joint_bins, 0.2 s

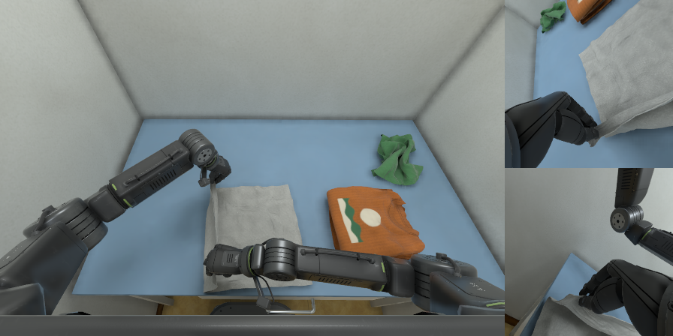R joints 24 31 -83 116 31 -27 -1, 240 102 886, 0 40 -92, 14 91 40, 0, tips 12 32 105, 18 41 105, 2 40 107, -11 38 102, -23 39 92. L joints 42 29 -59 89 46 -73 -21, 511 121 886, 0 40 -92, -41 84 36, 0, tips 12 -31 105, 16 -44 106, 4 -43 106, -10 -39 102, -23 -40 92. Torso joints 840. Base. Head 0 54. Camera 126 0 1499, 58 0 -82, 0 -100 0

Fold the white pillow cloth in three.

138 144 112 123 143 163 118 0 128 128 128 128 128 128 128 128 128 128 128 128 128 128 128 141 116 106 116 122 128 142 0 128 128 128 128 128 128 128 128 128 128 128 128 128 128 128 128 128 128 128 128 128
